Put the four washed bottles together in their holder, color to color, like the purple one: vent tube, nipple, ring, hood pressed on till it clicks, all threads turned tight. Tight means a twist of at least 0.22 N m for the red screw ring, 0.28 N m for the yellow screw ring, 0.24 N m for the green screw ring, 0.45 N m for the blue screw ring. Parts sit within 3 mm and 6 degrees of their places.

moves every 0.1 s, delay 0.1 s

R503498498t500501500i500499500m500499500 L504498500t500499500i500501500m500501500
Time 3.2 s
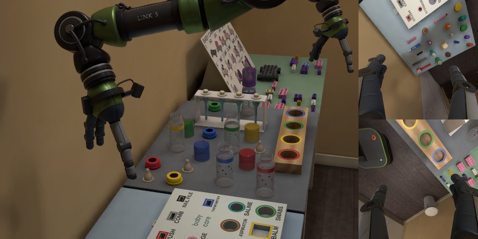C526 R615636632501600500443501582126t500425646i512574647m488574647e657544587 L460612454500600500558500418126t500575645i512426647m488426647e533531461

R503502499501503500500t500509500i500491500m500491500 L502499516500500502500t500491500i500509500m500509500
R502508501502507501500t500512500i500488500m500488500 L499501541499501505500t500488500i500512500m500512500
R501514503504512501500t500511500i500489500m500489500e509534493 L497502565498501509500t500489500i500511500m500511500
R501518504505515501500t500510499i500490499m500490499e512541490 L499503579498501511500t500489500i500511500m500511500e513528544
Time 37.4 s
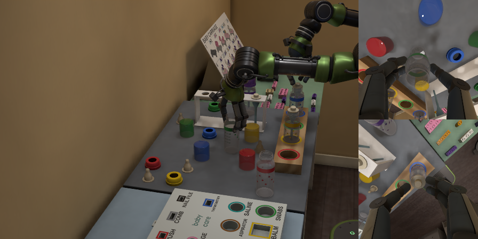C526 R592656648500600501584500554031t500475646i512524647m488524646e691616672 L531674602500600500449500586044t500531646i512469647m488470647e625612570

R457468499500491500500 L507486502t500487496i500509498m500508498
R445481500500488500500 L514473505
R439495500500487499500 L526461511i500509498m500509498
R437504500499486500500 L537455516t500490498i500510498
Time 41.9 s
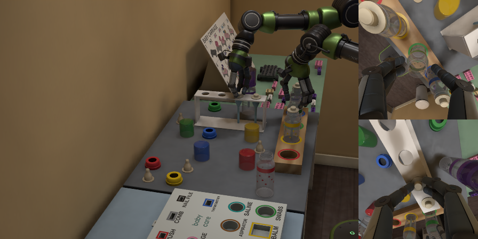C526 R541665646500600501558499581016t500483646i512516647m488517647e637603667 L586664625500600498446502584055t500536645i512464647m488465646e662615556

R501497500t500510495i500492496m500492497 L485450466500497500500
R501479500t500511496i500491497m500491497 L479466454500497500500
R501457500 L475481445500497500500
R501439500 L473494440500497500500
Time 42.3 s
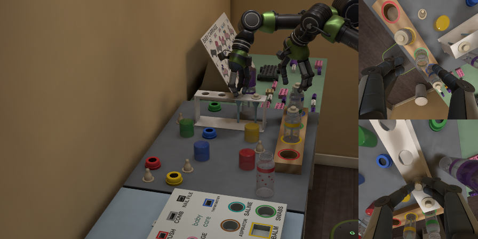C526 R541664646500600501558499581015t500484645i512516647m488517647e637603667 L581647616500600498444501583056t500538645i512464647m488464646e662615558

R502431500t500510496 L473501438500496500500
R503428499 L473502438500496500500
R505428498 L472500439500496500500
R517434493500501499500 L472499439500496500500
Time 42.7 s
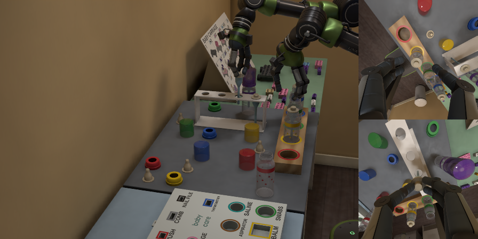C526 R541643645499600501558500581015t500484645i512516647m488517647e636603667 L572646596500600499441501581056t500538645i512464647m488464646e663615562

R531444486500502499500 L472500438
R547460479500504499500 L473503438499496500500
R559475474500505500500 L474506438499496501500
R565489472500505500500 L474509438500496501500
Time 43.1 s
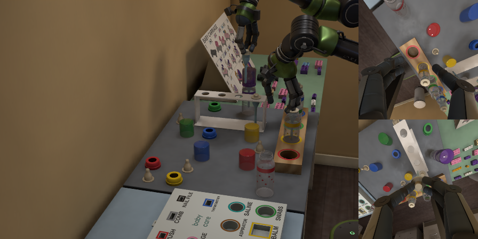C526 R548624642500600501560500580015t500484645i512516647m488517647e638604665 L563646576501600500438500578056t500538645i512464647m488464646e657616566

R568498471500505500500 L474512439500496500500
R568506472499505499500 L474514439500496500500
R565511473499505499500 L475516442
R554518478500504499500 L481522454499498500500
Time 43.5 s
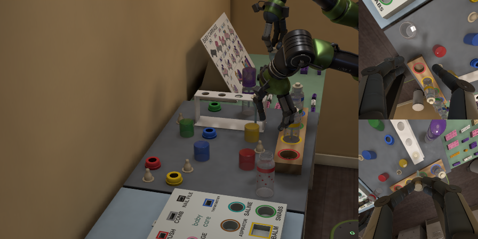C526 R570622633499600501564500576015t500484645i512516647m488517647e653611663 L555650555500600501434500575056t500538645i512464647m488464646e647616564

R540523484 L487526469499498501500
R524521491 L494522485
R512515497 L498512494
R504508500
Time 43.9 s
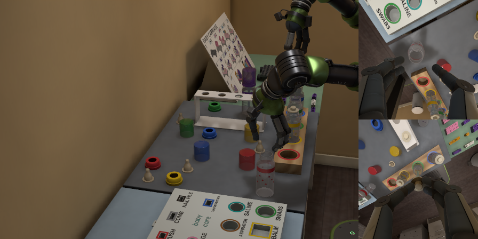C526 R584628627500600501567499574015t500484645i512516647m488517647e668614665 L549658542500600501432500574056t500538645i512464647m488464646e640615561

R501504501499500500500 L501500500500500500500
hold
hold
hold
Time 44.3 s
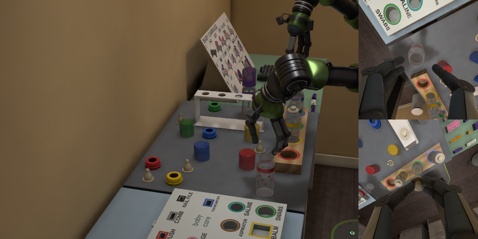C526 R585631626500600500567500574015t500484645i512516647m488517647e669615665 L549659542500600500432500574056t500538645i512464647m488464646e640615561

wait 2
R502499501
L502498502
hold
R502500501
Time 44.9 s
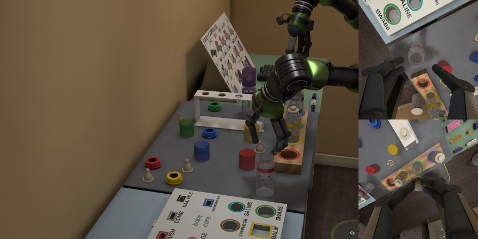C526 R585631627500600500567500574015t500484645i512516647m488517647e669615665 L549659542500600500432500574056t500538645i512464647m488464646e640615561

hold
hold
hold
R502504497501500500500 L500505498
R503510494 L500512495499500500500
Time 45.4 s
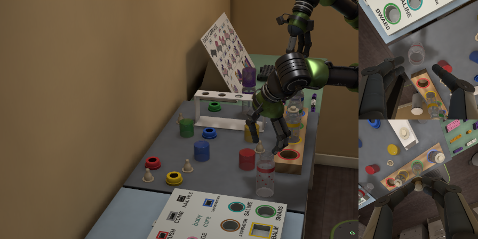C526 R585631627500600500567500574015t500484645i512516647m488517647e669615665 L549659542500600500432500574056t500538645i512464647m488464646e640615561

R503525494 L500522495
R502538496 L500529497
R502548499500501501500 L501534499
R501551501 L501533501
